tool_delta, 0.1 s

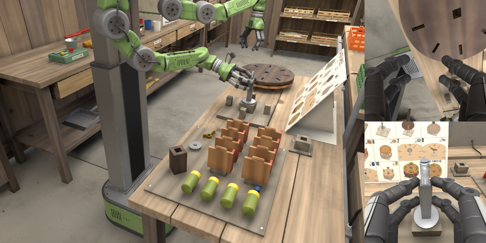R 303 467 1107, 85 31 -43, -45 0 -89, 15, tips 18 -15 146, 18 16 146, -18 16 146, -18 -15 146. L 370 408 1467, -10 99 -10, 69 0 -72, 49, tips 18 33 147, 18 -33 147, -18 -33 147, -18 32 147. Base. Camera 1414, 1 52 86, 100 -1 0

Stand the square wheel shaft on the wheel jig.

R499500500500500500502t500499500i500501500m500501500r500498500 L500500500500500500501t500500500i500501500m500501500r500499500 B500500500
